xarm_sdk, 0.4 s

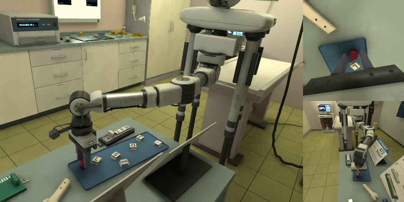R 892 -205 32, 0 -1 -100, -26 -97 0, 40. Camera 1306 279 552, -80 -44 -41, -52 85 8
arm.set_servo_cartesian([891.8, -204.9, 31.9, 179.7, -0.3, -15.2])
arm.set_gripper_position(308)

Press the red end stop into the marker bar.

arm.set_servo_cartesian([891.8, -205.2, 31.1, 179.7, -0.3, -15.2])
arm.set_gripper_position(84)
